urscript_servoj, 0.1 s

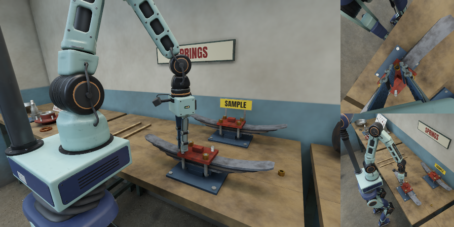R joints 4 14 -34 139 16 30 -14, 278 -179 130, 0 0 -100, 60 80 0, 18. Torso joints 380. Base. Camera -233 -484 431, 79 54 -29, 55 -83 -6
servoj([0.0689, 0.2464, -0.5975, 2.4293, 0.2786, 0.5286, -0.2523])
rq_move(222)
set_torso([0.380])
set_base([0.000, 0.000, 0.0000])

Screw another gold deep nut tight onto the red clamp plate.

servoj([-0.0780, 0.2744, -0.7527, 2.4344, 0.3605, 0.5362, 0.1530])
rq_move(254)
